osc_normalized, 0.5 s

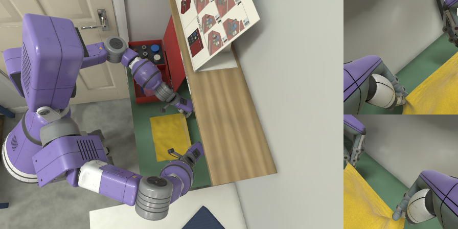R 549 -287 85, 14 23 -96, 97 15 18, 0, tips 10 54 120, 20 40 121, 3 59 130, -13 47 121. L 598 -116 85, 11 -17 -98, -83 53 -18, 0, tips 13 -47 124, 21 -51 126, 4 -50 125, -13 -47 122. Base. Camera 259 -389 1113, 24 28 -93, 89 -43 11

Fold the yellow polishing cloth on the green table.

[-0.253, 0.074, 0.088, 0.021, -0.119, -0.010, 1.00, 0.000, 0.000, 0.000, 0.000, 0.000, 0.000, 0.000, 0.000, 0.000, 0.000, 0.000, 0.000, -0.257, 0.078, 0.090, -0.065, -0.101, 0.020, 1.00, 0.000, 0.000, 0.000, 0.000, 0.000, 0.000, 0.000, 0.000, 0.000, 0.000, 0.000, 0.000, 0.000, 0.000, 0.000]
